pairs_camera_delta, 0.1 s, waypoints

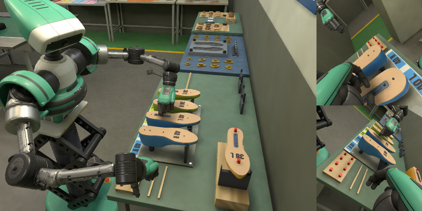R -54 249 751, 5 82 56, 27 -56 79, 58, tips 15 10 124, 24 83 125, 6 83 125, -10 40 66, -21 39 60. L 24 38 1123, 2 82 57, 26 -56 79, 7, tips 18 -31 106, 18 -61 108, 6 -45 63, -10 -43 56, -22 -42 51. Base. Camera 802, -3 -83 -56

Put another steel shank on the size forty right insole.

R: position x=+0 y=-1 z=-1 thumb thumb_x=+0 thumb_y=-1 thumb_z=+0 index index_x=+0 index_y=+0 index_z=+0 middle middle_x=+0 middle_y=+0 middle_z=+0 ring ring_x=+0 ring_y=+0 ring_z=+0 little little_x=+1 little_y=+0 little_z=+0 | L: position x=+9 y=-31 z=-9 rotation rx=+0.1 ry=-0.1 rz=+0.1 grip=+6 thumb thumb_x=+0 thumb_y=+4 thumb_z=+0 index index_x=-1 index_y=-5 index_z=+0 middle middle_x=+0 middle_y=+1 middle_z=+5 ring ring_x=+0 ring_y=+2 ring_z=+4 little little_x=+0 little_y=+2 little_z=+4 | base forward=+0 left=-1 turn_left=+0.0
